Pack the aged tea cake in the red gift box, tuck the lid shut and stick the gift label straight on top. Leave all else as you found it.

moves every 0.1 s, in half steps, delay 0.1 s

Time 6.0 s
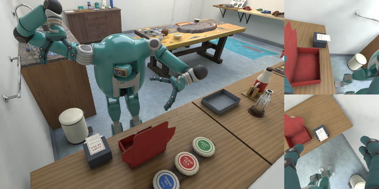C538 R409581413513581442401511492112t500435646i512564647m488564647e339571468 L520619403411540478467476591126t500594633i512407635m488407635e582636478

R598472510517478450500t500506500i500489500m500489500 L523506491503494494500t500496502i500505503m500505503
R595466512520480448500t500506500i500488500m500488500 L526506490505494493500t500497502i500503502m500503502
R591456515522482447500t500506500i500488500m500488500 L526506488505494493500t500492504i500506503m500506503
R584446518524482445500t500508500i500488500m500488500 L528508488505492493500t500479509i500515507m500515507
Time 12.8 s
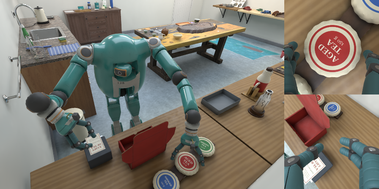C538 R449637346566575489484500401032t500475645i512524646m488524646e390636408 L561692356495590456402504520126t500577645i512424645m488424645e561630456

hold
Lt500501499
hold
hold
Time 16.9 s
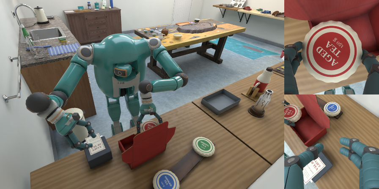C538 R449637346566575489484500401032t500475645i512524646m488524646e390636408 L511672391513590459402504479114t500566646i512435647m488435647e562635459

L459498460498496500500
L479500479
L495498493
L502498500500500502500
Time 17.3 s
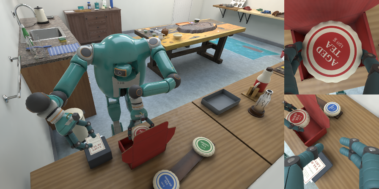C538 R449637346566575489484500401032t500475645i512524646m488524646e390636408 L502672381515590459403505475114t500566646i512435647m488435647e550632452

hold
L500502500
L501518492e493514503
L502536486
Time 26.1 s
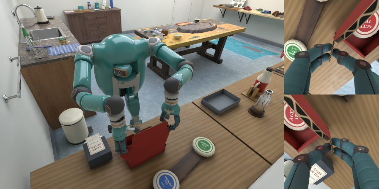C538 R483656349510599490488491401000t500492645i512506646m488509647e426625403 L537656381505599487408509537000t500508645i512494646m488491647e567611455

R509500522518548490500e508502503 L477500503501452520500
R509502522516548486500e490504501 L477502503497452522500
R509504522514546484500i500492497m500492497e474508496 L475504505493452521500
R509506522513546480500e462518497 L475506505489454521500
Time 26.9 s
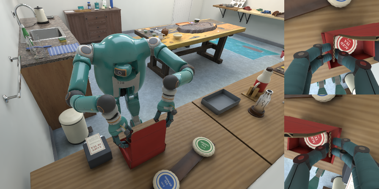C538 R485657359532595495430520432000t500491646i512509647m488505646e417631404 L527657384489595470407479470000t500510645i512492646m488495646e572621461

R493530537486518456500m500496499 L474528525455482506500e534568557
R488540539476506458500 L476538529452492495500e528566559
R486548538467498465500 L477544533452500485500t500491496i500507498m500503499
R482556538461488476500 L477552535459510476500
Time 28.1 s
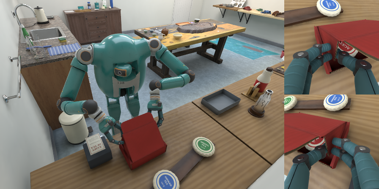C538 R477672371566567466443516420000t500490646i512508646m488506646e384664430 L520672397498567426402483487000t500510645i512492646m488494646e583642482

hold
Rt500508496i500494498m500497498
R504508503t500503499i500498500m500499500
R503508505500498502500t500499500i500501500m500501500
R501508506499496504500t500498500i500502500m500502500
R499506506499496504500t500497500i500503500m500503500
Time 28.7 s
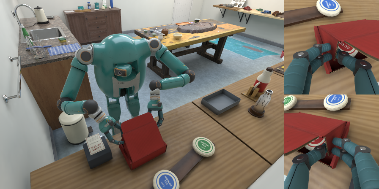C538 R477672371566567466442516420003t500489646i512510647m488507647e384664430 L520672397498567426402483488000t500510645i512492646m488494646e583642482

R495500507499494504500t500496500i500503500m500504500
R481484518497492506500t500489500i500512500m500514500
R467466521495490505500t500483499i500521499m500525499
R448454499489482508500t500477499i500526499m500527500
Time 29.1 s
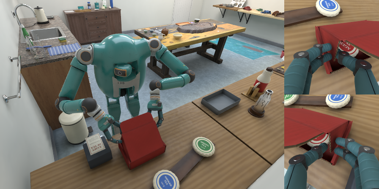C538 R474670374565569468446512417019t500481646i512519647m488516647e382663430 L520672397498567426402483488000t500510645i512493646m488494646e583642482

R432450470482470512500t500475499i500526500m500526500
R428446451478462515500t500474499i500525500m500525500
R437444446476456515500t500473500i500525500m500526500
R468448453470450514500t500473500i500524500m500527500
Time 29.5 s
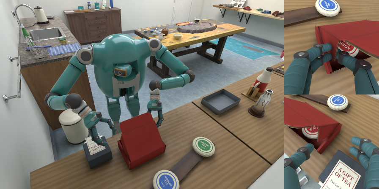C538 R460659368566571474467495406082t500450646i512551647m488549647e372653427 L520672397497567426402483488000t500511645i512493646m488494646e583642482

R501454462464446513500t500480500i500518500m500517500
R529460470464446511500m500511499
R544464476464444511500
R550466479462444511500i500501500
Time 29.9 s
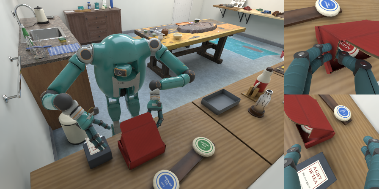C538 R462649360569571483508469405126t500426646i512573647m488572647e374642418 L520672397497567426402483488000t500511645i512493646m488494646e583642482

R550464477462444509500
R551466479462444509500
R551466479462444509500
R554466488460444508500
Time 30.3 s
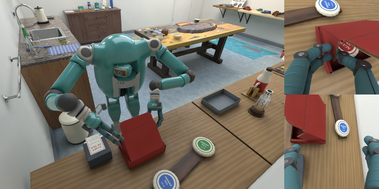C538 R473641356569572493548447430126t500426646i512573647m488573647e386635409 L520672397498567426402483488000t500511645i512493646m488494646e583642482

R556470502461446506500
R563476527461448503500
R567482552460450498500
R567488570460454496500
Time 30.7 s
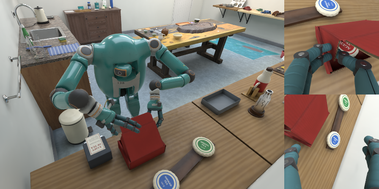C538 R486635359568573500570434473126t500426646i512573647m488573647e398628404 L520672397497567426402483488000t500511645i512493646m488494646e583642482

R563492580464458495500
R561496582468460495500
R557502581471464494500
R544512575479474495500
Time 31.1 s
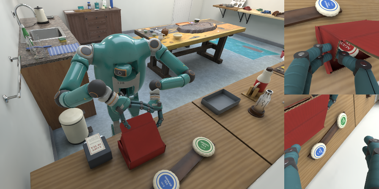C538 R500633376571571503570430514126t500426646i512573647m488573647e403631404 L520672397497567426402483488000t500511645i512493646m488494646e583642482

R529524567488484498500
R517528553494490499500 Lt500490495i500505498m500503499
R508528542
R503516523
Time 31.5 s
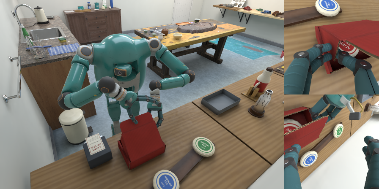C538 R506638390572570505566430529126t500426646i512573647m488573647e405636406 L520672397497567426402483488000t500511645i512493646m488494646e583642482

hold
R500502500 L500502498
hold
hold
Rt500500499
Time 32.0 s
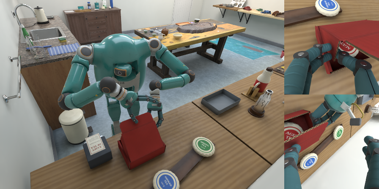C538 R506639392572570505566430529126t500426646i512573647m488573647e404638407 L520672397497567426402483488000t500510645i512493646m488494646e583642482

hold
hold
hold
L500502500502502498500t500492496i500504499m500502499
R500502498500502500500 L498502500502504498500t500497499i500501500m500501500
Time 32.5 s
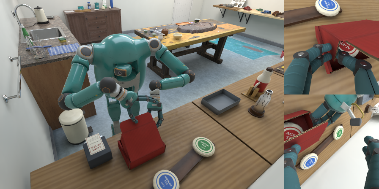C538 R506640392572570505566430529126t500426645i512573647m488573647e404638407 L520672397497567426402483488000t500510645i512493646m488494646e583642482

R500502498500504500500 L498504500500506498500t500501500i500499500m500499500
Rt500500501 L498504502502508498500t500502500i500498500m500498500
L497502504502510498500t500503500i500497500m500496500
R500498500500502500500 L497498508502510498500t500504500i500496500m500495500
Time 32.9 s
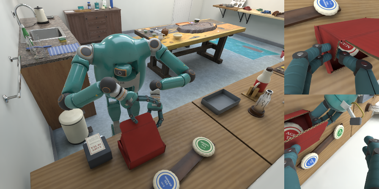C538 R506640392572570504566430527126t500426645i512573647m488573647e404638407 L520673397496568427401485492003t500512646i512491646m488493646e583641482

L498484526502506498500t500511500i500487500m500486500
R500500500 L506468543502504500500t500519500i500480500m500479500
L544468547499504506500t500524499i500475500m500474500
R500502502t500500499 L581476538500504512500t500522499i500477500m500475500
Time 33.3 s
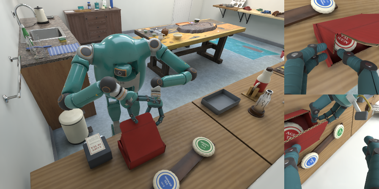C538 R506639392572570503567430527126t500426646i512573647m488573647e404638407 L520669402492569428401486497027t500523646i512479646m488480646e587638485

R497512510t500499499 L599482516502510514500t500514500i500485500
R491522519 L594486489504516515500
R489528521 L566494447504522513500m500497500
R489530521 L529500409505528509500
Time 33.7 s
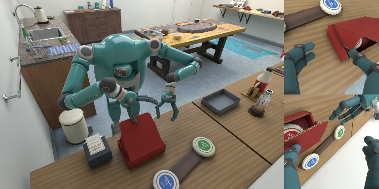C538 R505642394572570503567431527126t500426645i512573647m488573647e402640408 L539665406480569430403476504070t500545646i512457646m488457647e599626503

R489530519 L502508391507528505500
R489530519 L485512391506528503500
R490532517 L461516404502526500500
R490532517 L442520415498522498500
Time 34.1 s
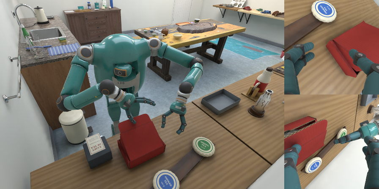C538 R503648398572570503567431527126t500427646i512573647m488573647e398644410 L541667384463570439407471523072t500545646i512456646m488456647e594624488

R491532517t500498499 L426522427496516497500
R492532515 L416524435496512497500
R492534513 L417528448496510497500
R492536511 L423534459496508497500
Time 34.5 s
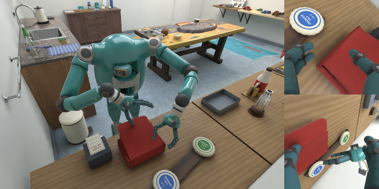C538 R501655402572570503567430527126t500426645i512573647m488573647e395649414 L525671368455569443411472536072t500545646i512456646m488456647e579628470

R495536509t500498500 L433538472496506497500
R497536510 L442536480
R497536508 L453534489
R497534506 L462530495
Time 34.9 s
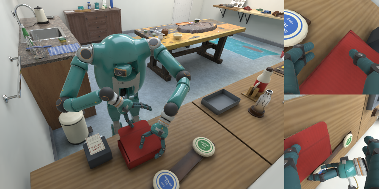C538 R500663404572570503567431527126t500426646i512573647m488573647e392653417 L510679361453569444413474541072t500545646i512456646m488456647e567633461

R497522504 L480518499
hold
L500500500
hold
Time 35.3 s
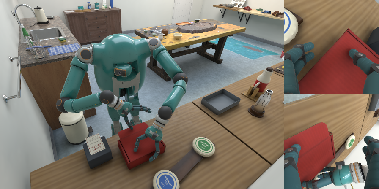C538 R499667405572570503567430527126t500425646i512573647m488573647e391655419 L504683360454569444412474541072t500545646i512456646m488456647e564635460

R498504500
R488516498t500499499 L497502506500502500500
R480532495 L494502511
R484546496500502500500 L494502511500502500500
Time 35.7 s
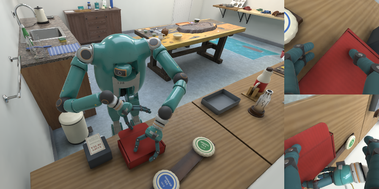C538 R498668405572570503567430527126t500428646i512573647m488573647e390655420 L504683360453568444413474541072t500545646i512456646m488456647e564635460

R492558499t500493497 L495504507
R498562498t500489496 L497506504
R503552492t500489496 L500500500504500501500
R507526483 L503498496511500506500
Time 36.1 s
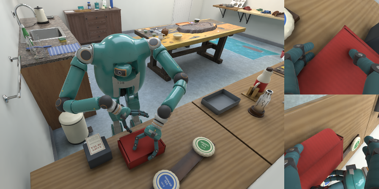C538 R496678405571570502567431526126t500430647i512573647m488573647e387659424 L503683362452568444413474542072t500545646i512456646m488456647e565635461

R512494473 L503494494519500509500
R514468474t500499500 L503492494523500511500
R514456476t500502502 L499492496523500511500m500504500
R513450478t500505503 L499494496523500511500m500508500
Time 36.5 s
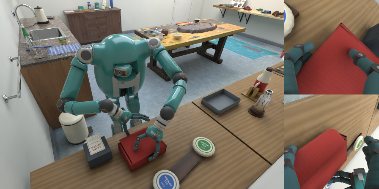C538 R498679401571570502568431525126t500418642i512573647m488573647e389659423 L504682361449572453415464538075t500545646i512456646m488450646e562633458

R513448478t500507503 L499494496521500511500m500510500
R513458478t500509503 L498496498517500510500t500498500i500502501m500504501
R518468476t500509503 L496500499513500506500t500491499i500507500m500508500
R523478477t500508503 L496504501510500501500t500483498i500512499m500514500
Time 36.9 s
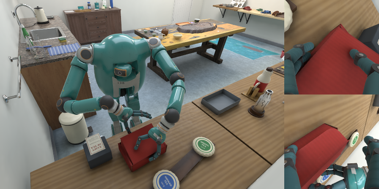C538 R500670397571570502568431525126t500421643i512573647m488573647e392654418 L505680360442573463419452533077t500547646i512457647m488448646e556631454

R527482480t500508503 L495508503504500499500t500477497i500516498m500521500
R532488490t500509504 L495514505497500495500t500483498i500508499m500518500
R533492497t500509504 L493516509493500491500t500488499i500504500
R534492501t500510504 L490518511492500489500t500495500i500498501m500515500
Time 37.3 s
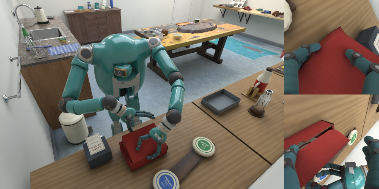C538 R505668395571570503568431524126t500422644i512573647m488573647e397652415 L505679359441572464420450532060t500536644i512471645m488447647e555630453

R532492503t500511504 L488520512491500491500t500500501i500496501m500513500
R522492499t500512505 Lt500503501i500495500m500512500
Rt500513505 Lt500504501i500495500m500510500
Rt500513505 Lt500504501i500496500m500509500
